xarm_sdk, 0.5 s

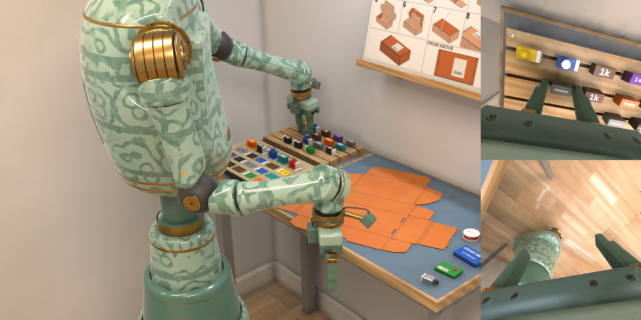R 362 -308 58, 0 0 -100, 0 -100 0, 110. L 368 567 17, 8 6 -100, 61 -79 0, 41. Base. Camera 248 -1554 927, -5 90 -43, 100 2 -7
right.set_servo_cartesian([361.8, -307.9, 58.0, -180.0, 0.0, 0.0])
right.set_gripper_position(850)
left.set_servo_cartesian([368.0, 566.5, 17.2, -180.0, -5.5, 37.4])
left.set_gripper_position(315)
base.move(0.0, 0.0, 0.0)

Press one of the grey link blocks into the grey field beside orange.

right.set_servo_cartesian([361.7, -307.9, 58.0, -180.0, 0.0, 0.0])
left.set_servo_cartesian([367.7, 566.1, 18.5, -180.4, -5.6, 37.5])
left.set_gripper_position(6)
base.move(0.0, -0.1, 0.0)
